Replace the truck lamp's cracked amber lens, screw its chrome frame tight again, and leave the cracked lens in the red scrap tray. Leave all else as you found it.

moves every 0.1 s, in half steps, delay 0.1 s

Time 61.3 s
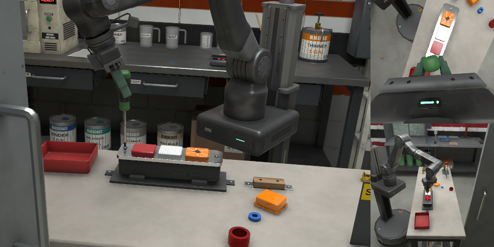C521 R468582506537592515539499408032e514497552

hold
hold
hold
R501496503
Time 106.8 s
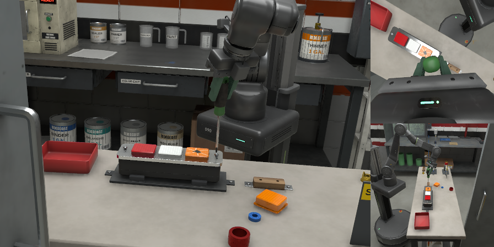C521 R526581501481592534588500548032e556483560

R501508503
R499508504
R499506504500500500500
hold
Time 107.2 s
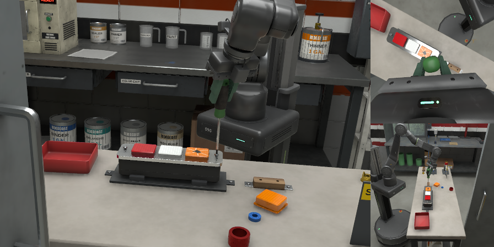C521 R526582501481592534588500547032e556483559

hold
R499504502500478500500
R499504502500454500500
R499504502500430500500
R497504501501414498500
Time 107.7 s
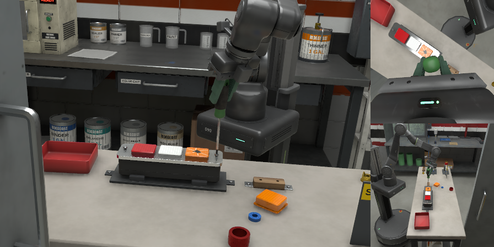C521 R526582501476592531579501561032e557483561

R497504501501402498500
R498504499501394498500
R498504499503390499500
R500504500503388499500
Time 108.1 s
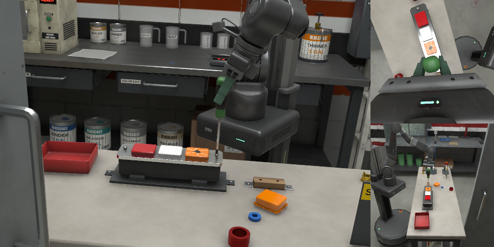C521 R526582501461592507520501598032e559478572

R500504500502388501500
R500506500502392501500
R500506500504402499500
R500506500504412501500
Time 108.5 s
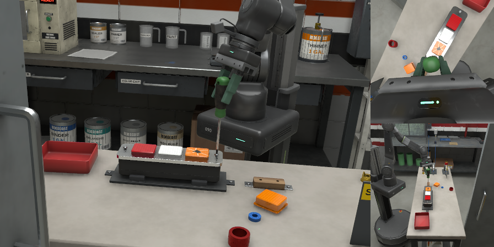C521 R526582500468592476442501581032e558475587

R501506503504418501500
R501506503502420501500
R499506502503422503500
R501506503503424503500
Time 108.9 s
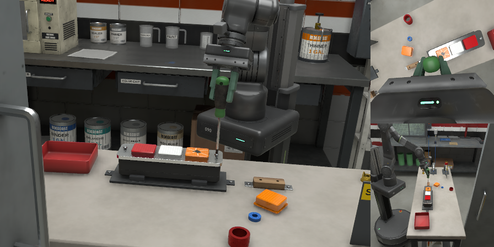C521 R526582500489592461405501531032e557474593

R499506502503422503500
R499506504501422503500
R499506504501414503500
R501506504501404504500
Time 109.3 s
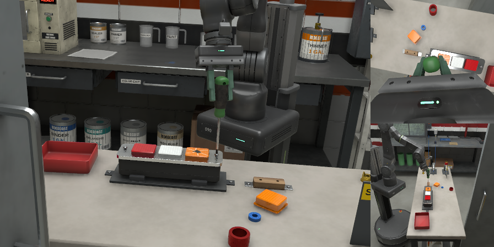C521 R527582500512591461403501474032e554475590

R501506503501396504500
R501506504501392504500
R501506504501390504500
R501506504499388504500
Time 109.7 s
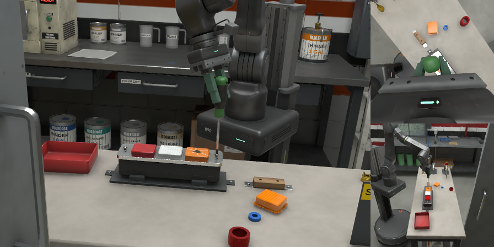C521 R527582500535591480448501415032e548477578

R498506506499388504500
R498506506497390501500
R499506504497394501500
R499504504497400501500
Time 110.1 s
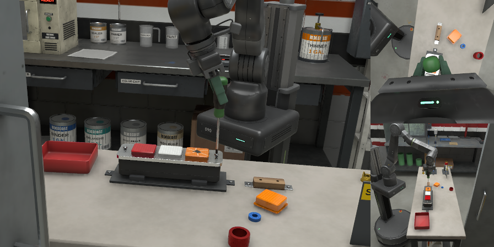C521 R527582501539592512528500404032e545482564

R499504504497414501500
R499504504497432501500
R499504502497454501500
R499504502498478499500
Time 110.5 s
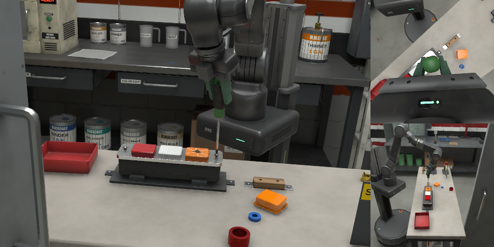C521 R527582501524592532580500439032e547485557

hold
hold
hold
R499496502
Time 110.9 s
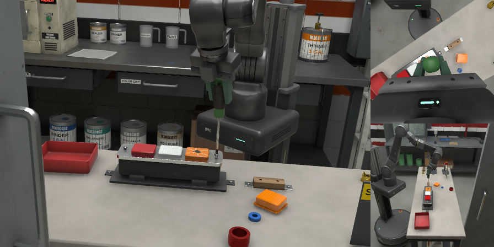C521 R527582501521592534585500447032e548485556

R499486504499502502500
R499476504499510502500
R501468504498522499500
R492460506495540503500
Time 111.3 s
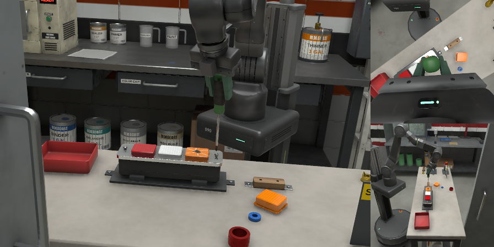C521 R527579501522592532582500442032e548484558

R480458510491552508500
R457474517484548518500
R436498521478540529500
R429512519479534533500
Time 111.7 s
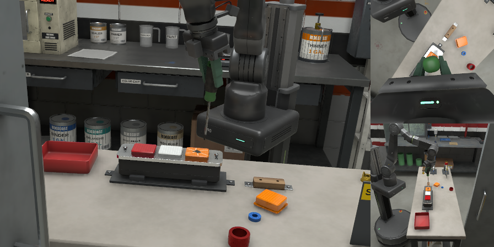C521 R520573503522596515557500418032e547480568

R431518513480530536500
R430524507483530539500
R430528501485530539500
R428532494486530542500
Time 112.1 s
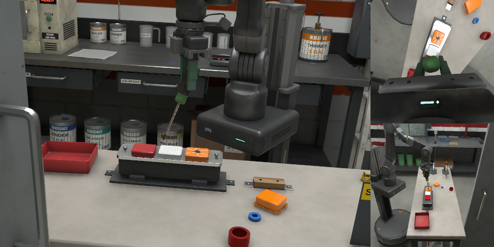C521 R504577506497600499535500406032e549478577

R426536489488530542500
R424538482491530541500
R421542477495530542500
R419546472497530543500
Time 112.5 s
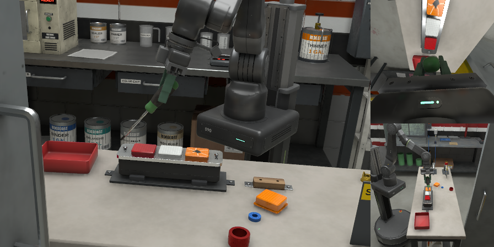C521 R488585503466594496512500401032e547479572

R414548468498530544500
R406550465501530542500
R402554460503528543500
R396556458507528542500
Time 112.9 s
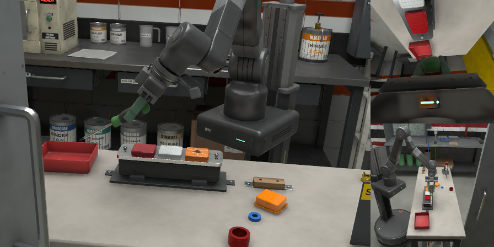C521 R468596495439579507489500401032e539488554

R392556459509530543500
R387560459510530541500
R388568462511526537500
R411578471511520531500
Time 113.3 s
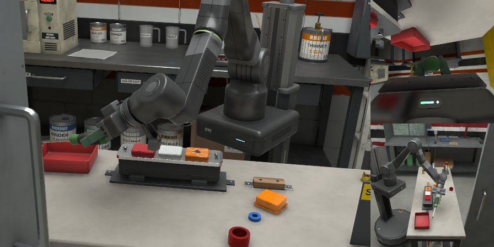C521 R444609486423557528466500406032e525510530

R439584482508514521500
R471582493505506512500
R492576499
R501556503
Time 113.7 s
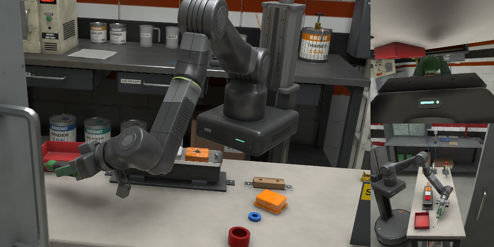C521 R432627483419545538458500409032e514535517

R501536503
R500524500
R500518500500500500524
R501510503
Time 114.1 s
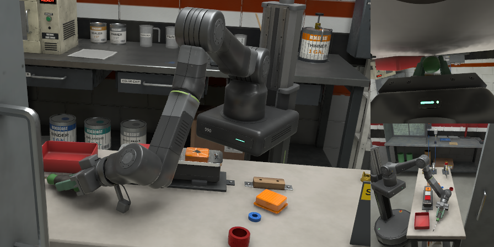C521 R432635483419545537458500409032e512542514

hold
hold
hold
hold
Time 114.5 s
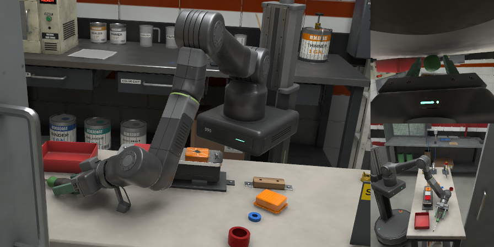C521 R433636483419545537458500409056e512543514

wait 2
R500476500
R500452500
R501426503
R504412506497500495500
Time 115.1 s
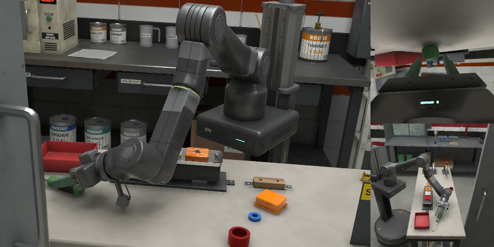C521 R433629483419545537458500409056e513540515

R518412514492500485500
R536424526488498473467
R560452543483496457500
R576480556476496444500
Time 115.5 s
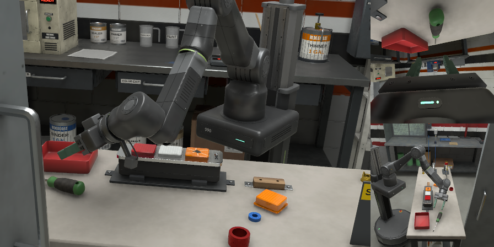C521 R438612486426559533460500409056e518521524

R585498561472496436500
R588506560474496433500
R587508556475496435500
R581510549477496440500
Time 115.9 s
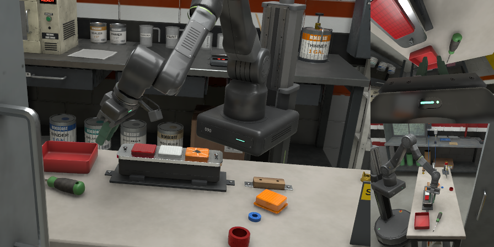C521 R457612499461591515463500407023e524500541

R557520533484496459500
R528532517493498477500
R512534508497500489500
R503526503499500496484
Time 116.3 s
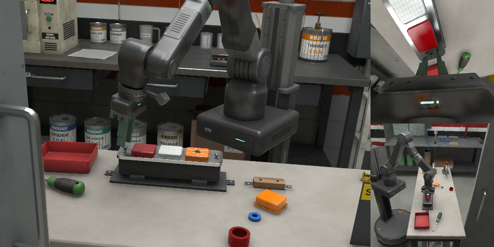C521 R467617505486599505465500406023e524495549

R503514503500500500500
R501504503
hold
hold
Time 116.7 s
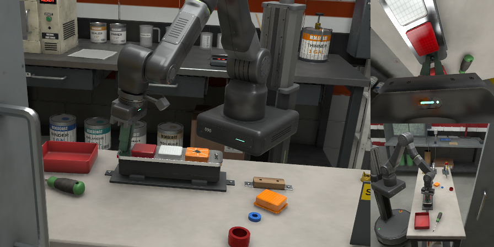C521 R467620505487599505465500406010e522496548

hold
R502498501500486500500
R502496501500470500500
R501494503500464500500
R499490502500466500500
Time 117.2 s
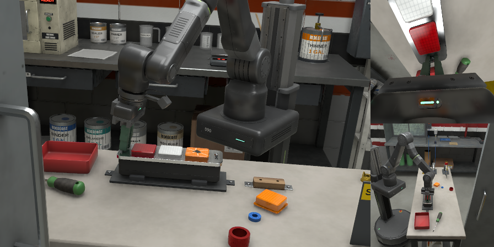C521 R467619505486599503479500402010e523496548

R500476500500478500500
R506458500
R534454500
R566460498
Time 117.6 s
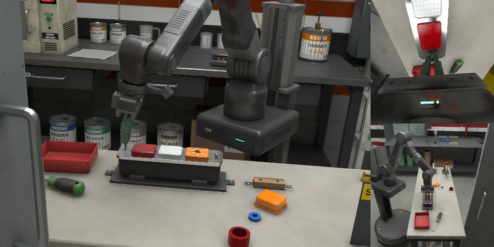C521 R468613505486599501492500400010e525493551

R594476495
R614492493
R620500493
R620500493
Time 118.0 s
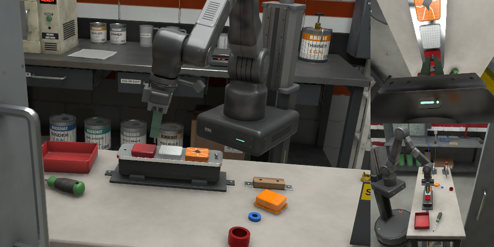C521 R490609503486599501492500400010e536488556

R620500493
R622498493
R622498493
R620498493
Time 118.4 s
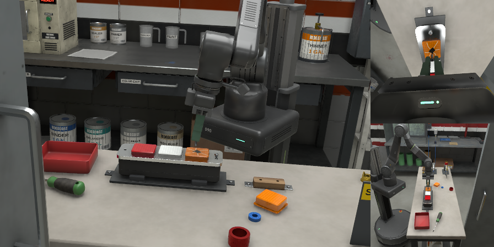C521 R516609501485599501492500400010e549484558

R620500493
R619500495
R620500493
R620502493
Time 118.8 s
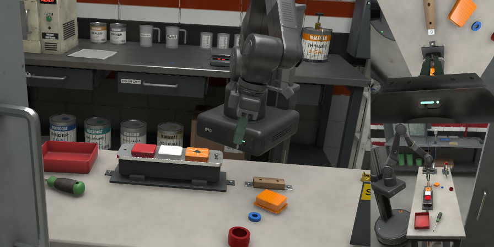C521 R542609500485599501492500400010e560483560

R614512493
R599528494
R564554496
R530572497
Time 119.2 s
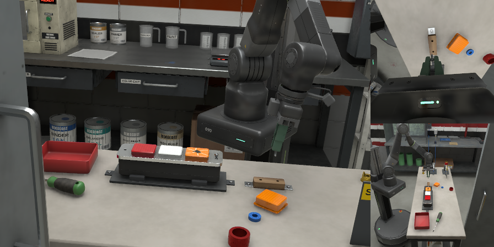C521 R565614498485599501492500400010e571485558

R509566499
R502546501
R499522502
hold
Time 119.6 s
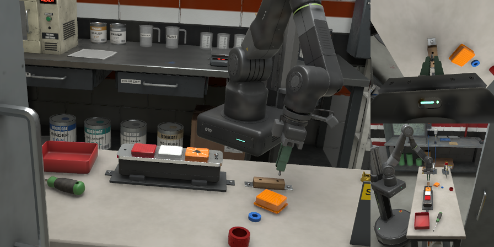C521 R568626498486599501492500400010e576491548

R499500502
hold
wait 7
R494500500
R492500499
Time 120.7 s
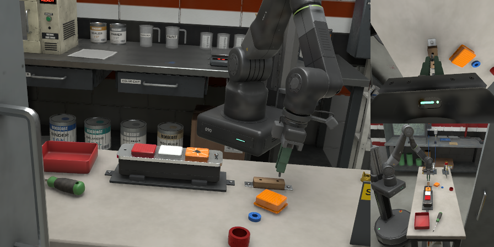C521 R568626498486599501492500400010e576491547

R494500500
hold
hold
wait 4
R499504502
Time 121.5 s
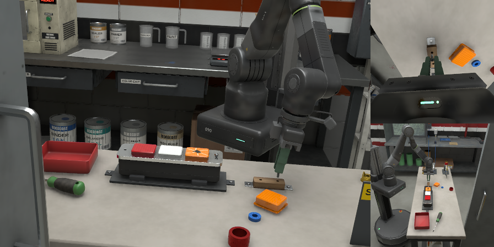C521 R567627497486599501492500400010e576491547

R499508502
R497510501
R497508501
R499508502
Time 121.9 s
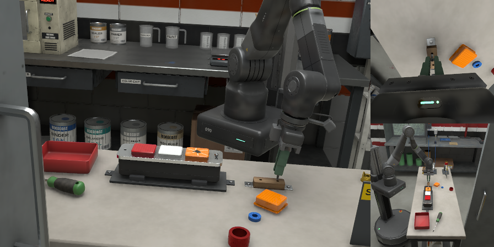C521 R566629497486599501492500400010e576492546

R499508502
hold
hold
R499498502
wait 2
R499502502
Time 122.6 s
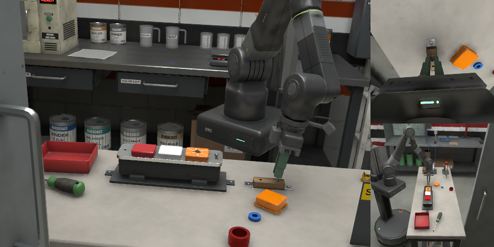C521 R567630497486599501492500400010e576493544

R499508502
R499512502
R499512502
R499508502
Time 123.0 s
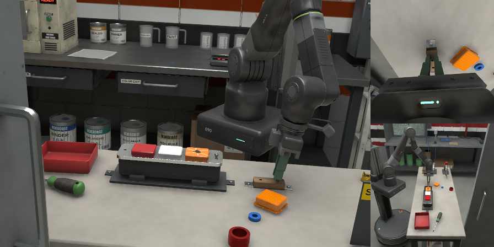C521 R567632497486599501492500400010e577494543

hold
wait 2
R499498502500500500513
hold
hold
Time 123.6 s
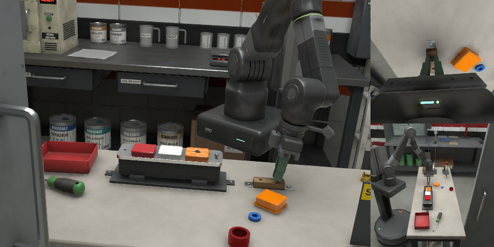C521 R567633497486599501492500400010e577495542

hold
hold
hold
hold
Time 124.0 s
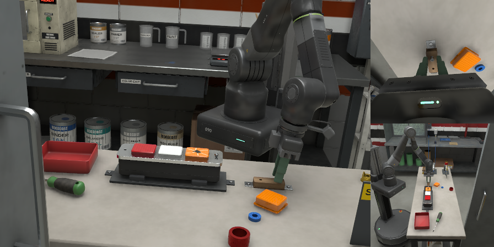C521 R567633497486599501492500400023e577495542

hold
R499478502
R497454501
R493428502
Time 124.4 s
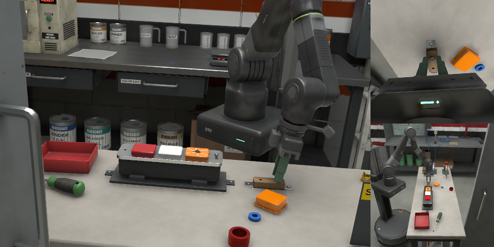C521 R567631497486599501492500400023e577494544

R482416503500502500500
R451428507500510500500
R417452509500518500500
R392476509500522500500
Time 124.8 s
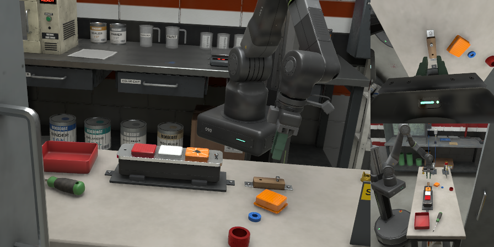C521 R562615498486599501489500401023e571486555

R381492510500522500500
R381500510499522502500
R392502509499522502500
R426518508499516502500
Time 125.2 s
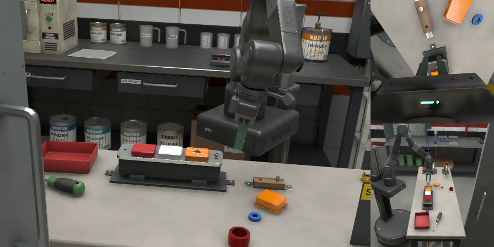C521 R537612500487599504473500404023e559485556

R460532506
R486534504500502500500
R497524501500502500485
R501512503
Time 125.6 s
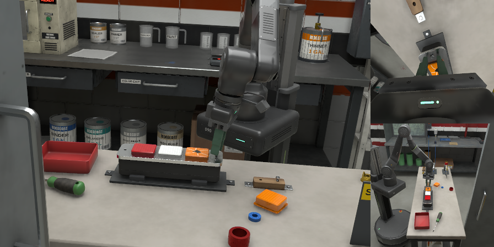C521 R526618500487599505466500406023e554487551

R501504503
hold
hold
hold
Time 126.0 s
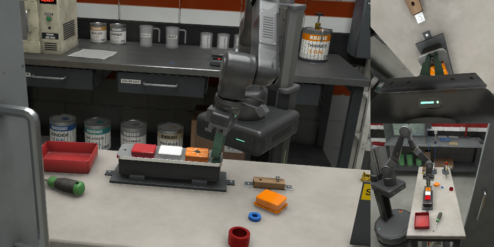C521 R526619500487599505465500406010e554488550

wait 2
R499498502500484500500
R499498502500468500500
R500496500500464500500
R500490500500466500500
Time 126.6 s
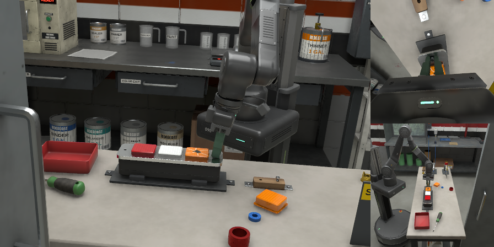C521 R526619500486599503480500402010e554488551

R499476502500478500500
R503462503
R525456500
R553458498
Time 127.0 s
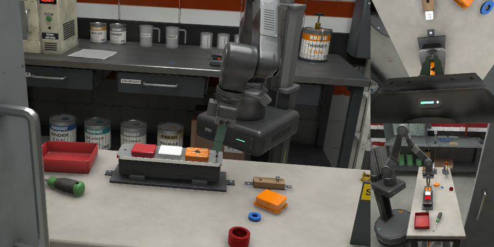C521 R527613500486599501493500400010e555485555

R583474496
R601494493
R599516492
R586536494
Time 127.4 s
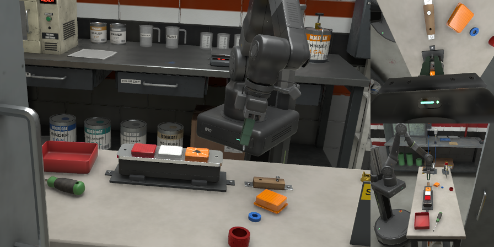C521 R546610499486599501493500400010e562483560

R553558498
R523568501
R506560502
R499544502
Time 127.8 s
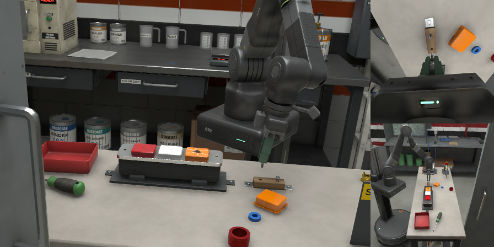C521 R556622498486599502492500400010e569488551

R499522502
hold
R499498502
hold
